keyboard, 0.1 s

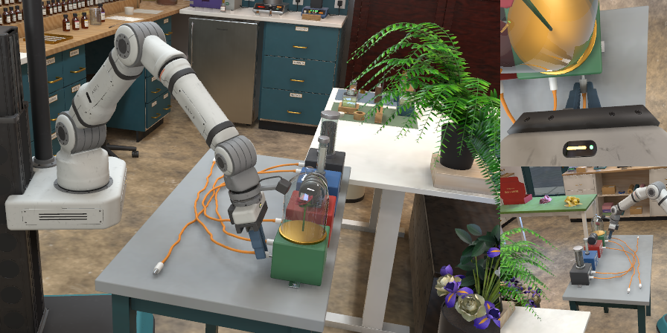R 61 639 1119, 30 95 -5, -21 1 -98, 12. Camera 687, 2 37 93, 100 -6 0

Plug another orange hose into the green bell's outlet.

> d3 s1 x12
